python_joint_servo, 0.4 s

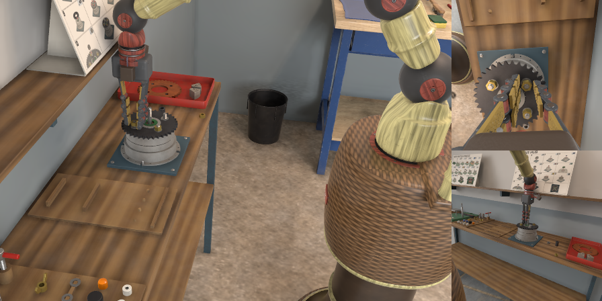R joints 2 35 24 66 2 56 -91, 724 15 125, 1 0 -100, 100 -4 1, 24. Torso joints 246. Base. Camera 373 1166 800, 7 -84 -54, -99 -12 6
arm.servo_j([0.030, 0.613, 0.411, 1.147, 0.036, 0.975, -1.585])
arm.gripper.move(0.024)
torso.move(0.246)
base.move(0.000, 0.000, 0.000)

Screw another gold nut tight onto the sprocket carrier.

arm.servo_j([0.030, 0.610, 0.413, 1.150, 0.039, 0.970, -1.998])
arm.gripper.move(0.010)
